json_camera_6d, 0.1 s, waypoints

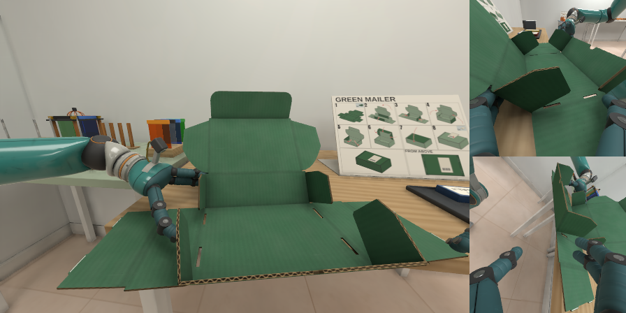R 270 143 153, -80 31 52, -7 -90 43, 81, tips 0 -49 145, 12 50 146, -12 48 147. L -63 87 308, 91 40 -8, -21 29 -93, 126, tips 0 90 135, 12 -74 145, -12 -77 144. Base. Head 7 16. Camera 986, 0 -96 -27
{"right": {"position": [0.270, 0.143, 0.153], "rotation": [-0.600, -0.306, -0.739, -0.074, -0.899, 0.432], "gripper": 0.081, "thumb": [0.000, -0.049, 0.145], "index": [0.012, 0.050, 0.146], "middle": [-0.012, 0.048, 0.147]}, "left": {"position": [-0.063, 0.087, 0.308], "rotation": [0.351, -0.868, -0.351, -0.213, 0.291, -0.933], "gripper": 0.126, "thumb": [0.000, 0.090, 0.135], "index": [0.012, -0.074, 0.145], "middle": [-0.012, -0.077, 0.144]}, "base": [0.000, 0.000, 0.000], "head": [0.120, 0.275]}

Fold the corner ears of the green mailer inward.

{"right": {"position": [0.252, 0.120, 0.157], "rotation": [-0.585, -0.251, -0.772, -0.114, -0.916, 0.384], "gripper": 0.080, "thumb": [0.000, -0.050, 0.145], "index": [0.012, 0.049, 0.146], "middle": [-0.012, 0.049, 0.146]}, "left": {"position": [-0.062, 0.086, 0.309], "rotation": [0.350, -0.868, -0.352, -0.214, 0.292, -0.932], "gripper": 0.126, "thumb": [0.000, 0.077, 0.143], "index": [0.012, -0.070, 0.147], "middle": [-0.012, -0.069, 0.148]}, "base": [0.000, 0.000, 0.000], "head": [0.117, 0.273]}
